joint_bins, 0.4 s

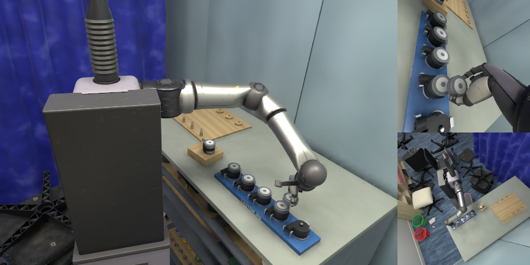R joints 88 84 -63 85 -72 96 31, -90 -547 101, -1 0 -100, 92 -39 -1, 29, tips 13 11 105, 13 68 106, 5 38 53, -8 36 47. Torso joints 802. Base. Camera -712 -50 763, 83 -23 -51, -24 -97 4

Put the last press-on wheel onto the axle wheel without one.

138 173 135 79 105 114 139 42 128 128 128 128 128 128 128 128 128 128 128 128 128 128 128 128
